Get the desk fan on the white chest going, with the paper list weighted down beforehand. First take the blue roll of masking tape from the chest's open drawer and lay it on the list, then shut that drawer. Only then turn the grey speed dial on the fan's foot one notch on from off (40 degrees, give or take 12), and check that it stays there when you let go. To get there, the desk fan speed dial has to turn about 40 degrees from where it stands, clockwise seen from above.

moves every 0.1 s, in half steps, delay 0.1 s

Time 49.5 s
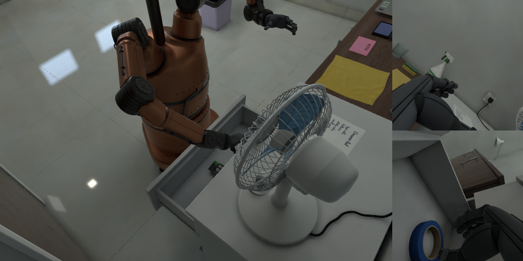C551 R533744418540591488575475562038t513514604i518565606m503565605r490565602e444654411 L567649489480487403402507519081t513510603i518411604m503411605r489410602e538590562

R508514494e505520502
Re498502501
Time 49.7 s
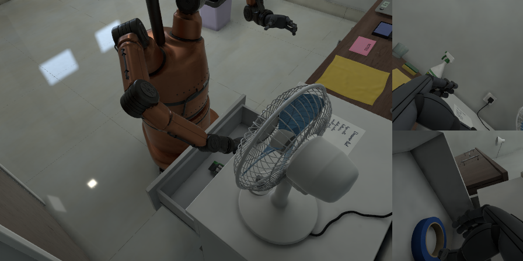C551 R534746417540591488575475562038t513514604i518565606m503565605r490565602e445656411 L567649489480487403402507519081t513510603i518411604m503411605r489410602e537590562

hold
hold
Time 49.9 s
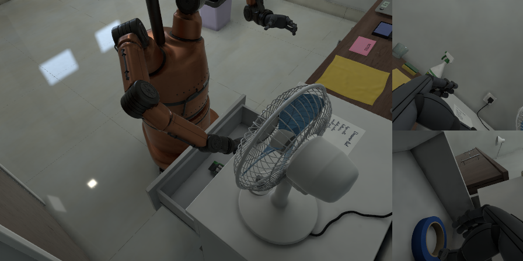C551 R534746417540591488575475562038t513514604i518565606m503565605r490565602e445656411 L567649489480487403402507519081t513510603i518411604m503411605r489410602e537590562

R505522496
R512542488
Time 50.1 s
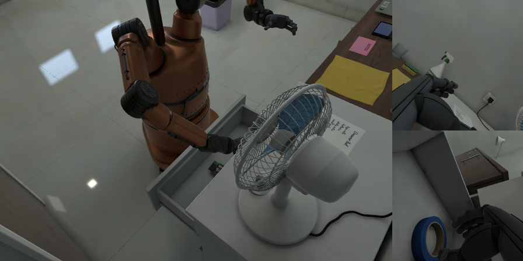C551 R535747416540591488575475562038t513514604i518565606m503565605r490565602e445657411 L567649489480487403402507519081t513510603i518411604m503411605r489410602e538590562

R524550480499498503500
R531548472
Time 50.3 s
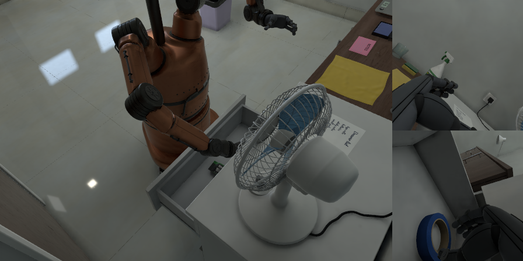C551 R537753414539591488575476562038t513514604i518565606m503565605r490565602e450662413 L567649488480487403402507519081t513510603i518411604m503411605r489410602e538590562

R531540476
R525532482
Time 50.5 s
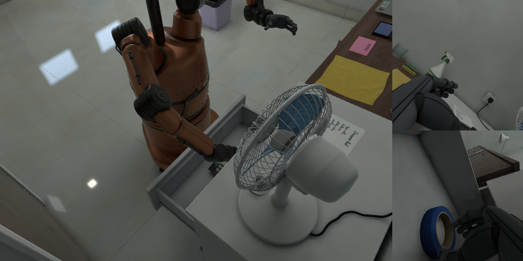C551 R540758412539592488575477562038t513514604i518565606m503565605r490565602e455666415 L567649489480487403402507519081t513510603i518411604m503411605r489410602e538590562

R516528492499500498500
R509530500
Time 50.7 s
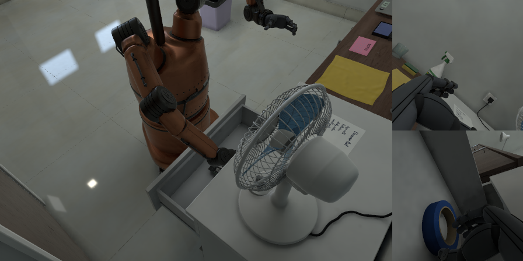C551 R542761411539591488574476562038t513514604i518565606m503565605r490565602e458670417 L567649489480487403402507519081t513510603i518411604m503411605r489410602e538590562

R506528504
R504522505
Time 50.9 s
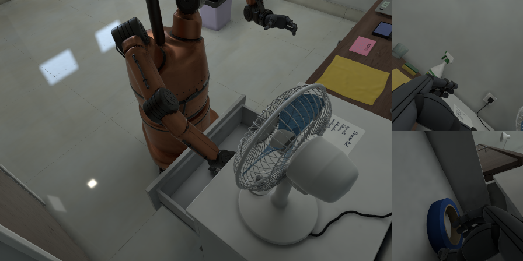C551 R543764411539591488574476562038t513514604i518565606m503565605r490565602e459673419 L567649489480487403402507519081t513510603i518411604m503411605r489410602e538590562

R502512504
hold
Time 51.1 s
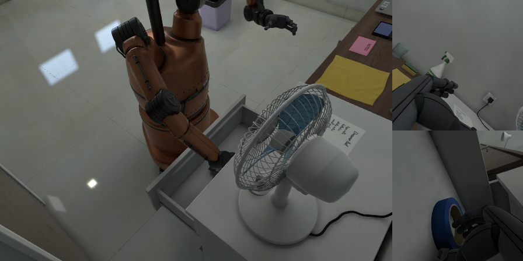C551 R543766411539591488574476562038t513514604i518565606m503565605r490565602e459675419 L567649489480487403402507519081t513510603i518411604m503411605r489410602e538590562

hold
R500500500t500506500i500494500m500495500r500495500
hold
